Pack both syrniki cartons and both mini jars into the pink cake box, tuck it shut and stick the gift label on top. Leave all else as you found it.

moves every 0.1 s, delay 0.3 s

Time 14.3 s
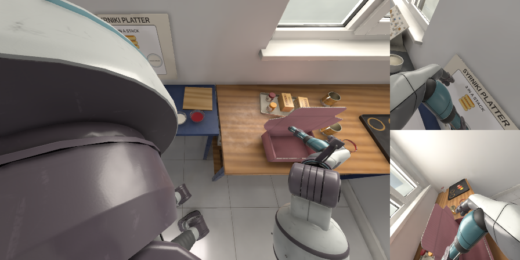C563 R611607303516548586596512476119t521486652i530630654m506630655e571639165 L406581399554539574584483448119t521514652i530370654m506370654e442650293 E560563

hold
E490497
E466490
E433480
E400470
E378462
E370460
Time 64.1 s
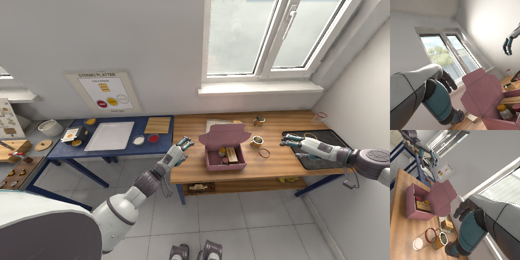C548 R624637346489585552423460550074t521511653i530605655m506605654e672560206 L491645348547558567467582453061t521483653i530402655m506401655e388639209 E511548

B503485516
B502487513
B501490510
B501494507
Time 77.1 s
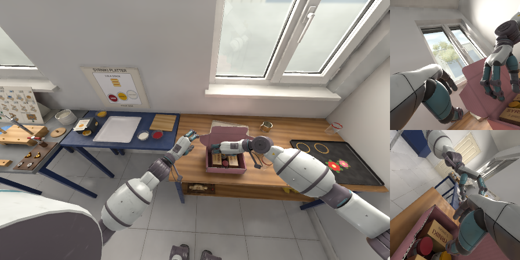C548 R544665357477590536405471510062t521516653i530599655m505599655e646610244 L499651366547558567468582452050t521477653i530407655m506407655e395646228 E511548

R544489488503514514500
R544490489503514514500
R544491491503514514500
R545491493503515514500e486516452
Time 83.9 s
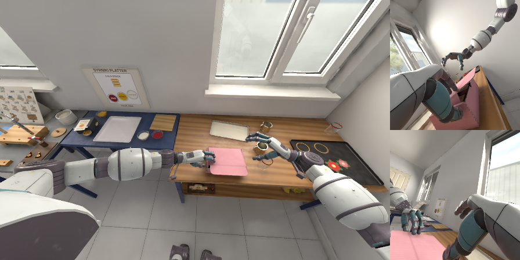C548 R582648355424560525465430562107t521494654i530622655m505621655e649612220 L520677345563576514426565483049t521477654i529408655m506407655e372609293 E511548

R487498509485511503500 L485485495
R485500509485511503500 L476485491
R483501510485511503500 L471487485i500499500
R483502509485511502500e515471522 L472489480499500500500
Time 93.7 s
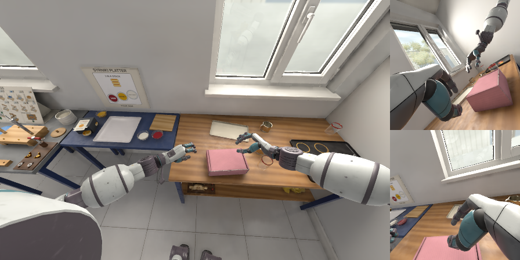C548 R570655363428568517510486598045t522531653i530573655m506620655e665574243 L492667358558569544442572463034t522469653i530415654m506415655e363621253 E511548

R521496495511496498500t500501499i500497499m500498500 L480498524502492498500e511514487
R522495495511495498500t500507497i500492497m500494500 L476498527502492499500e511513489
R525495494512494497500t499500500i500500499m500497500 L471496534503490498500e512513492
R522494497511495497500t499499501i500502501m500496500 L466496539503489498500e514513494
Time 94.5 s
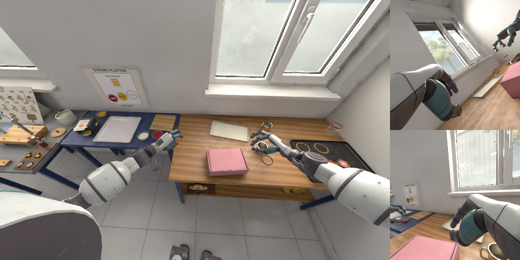C548 R588650359431568527493457590030t521542653i530570654m506615655e663587222 L469664384549563560455577455034t522469653i530415654m506415655e371629248 E511548

Rm500489500 L465495540503488498500
Rt500501500m500489500 L466497540503488498500
Rm500489500 L466496540503489498500
Rm500488500 L466496540502489498500
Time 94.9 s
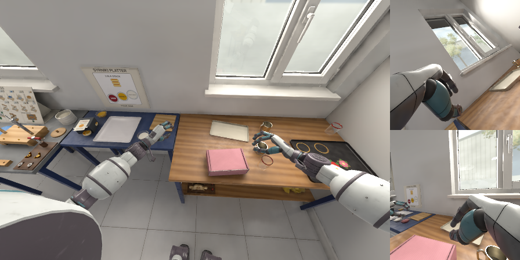C548 R589650359431567528493455589022t521544653i530571655m506602655e663588221 L454662401540559570466581452034t522469653i530415654m506415655e378635250 E511548

Rm500489500 L466496541502488498500
Rm500489500 L466496540503488498500
Rm500489500 L467496540503488498500
Rm500489500 L469495538503489498500
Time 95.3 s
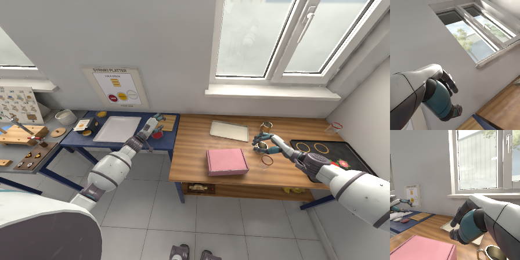C548 R589650359431567528493455589014t521545654i530571655m506588655e663588221 L438660418531555577476583450034t522469653i530415654m506415655e387639257 E511548

Rt501506498i500496499m500499499 L472496535502490498500
Rt501513496i500492497m500499498 L478497527501492499500
Rt500499500i500501500m500497500 L487498517501494500500
Ri500503501 L494498508
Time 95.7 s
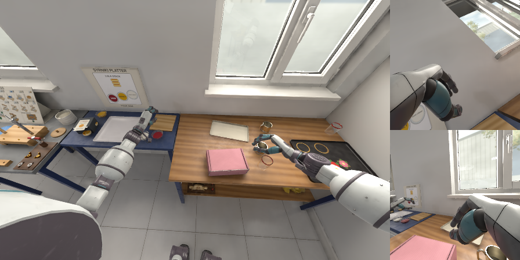C548 R589650359431567528493455589007t521545654i530571655m506574655e663588221 L423658435520551584487586450034t522469653i530415654m506415655e397642267 E511548

Rm500496501
hold
hold
hold
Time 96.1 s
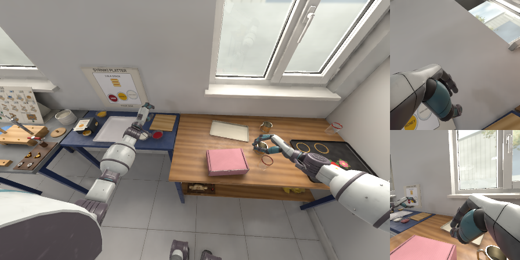C548 R589650359431567528493455589004t521547653i530570654m506572655e663588221 L418658441515550585491586451034t522469653i530415654m506415655e400643270 E511548

B500502501
B500505505
B500510510
B500516515
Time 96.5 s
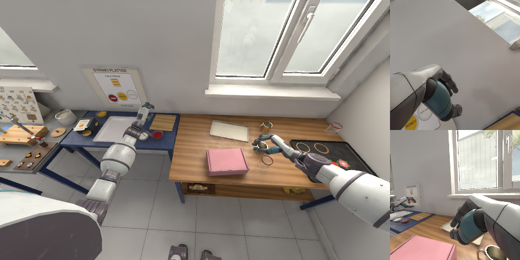C548 R589650359431567528493455589005t521545653i530570655m506571655e663588221 L418657441514550585491586451034t522469653i530415654m506415655e401643270 E511548

B500521520
B501525524
B501529528
B500532531
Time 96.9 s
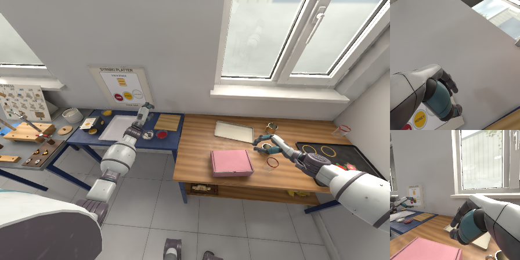C548 R589650359431567528493455589005t521545653i530570655m506571655e662588222 L418657441514550585491586451034t522469653i530415654m506415655e400643270 E511548

B499534533
B500536534
B500537536
B500537536
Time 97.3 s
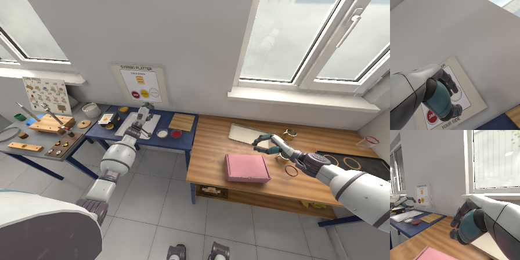C548 R589650359431567528493455589005t521545653i530570655m506571655e663588221 L418658441514550585491586450034t522469653i530415654m506415655e401643270 E511548

B500537536
B500536534
B500533533
B500530530
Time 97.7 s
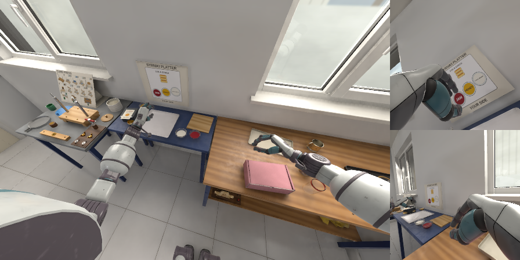C548 R589650359431567528493455589005t521545653i530570655m506571655e663588221 L418658441515550585491586451034t522469653i530415654m506415655e401643270 E511548

B500527527
B500524523
L501500500 B500519518
B500514514
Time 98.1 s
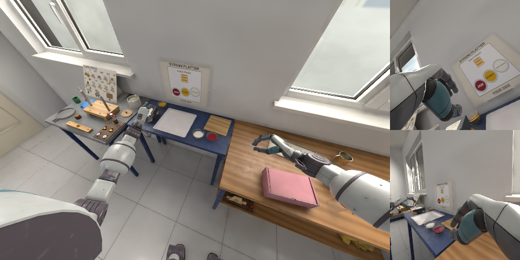C548 R589650359431567528493455589005t521545653i530570655m506571655e663588221 L418658441515550585491586451034t522469653i530415654m506415655e401643270 E511548

B500509509
hold
hold
hold
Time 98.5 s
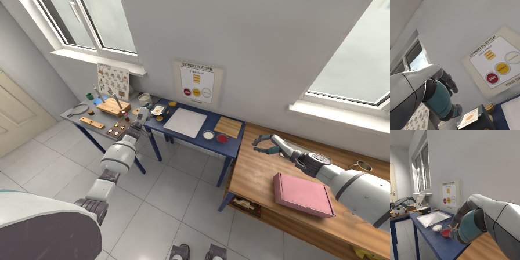C548 R589650359431567528493455589005t521545653i530570655m506571655e664588221 L418658441515550585491587451034t522469653i530415654m506415655e401643270 E511548

hold
hold
hold
L499513507500501500500
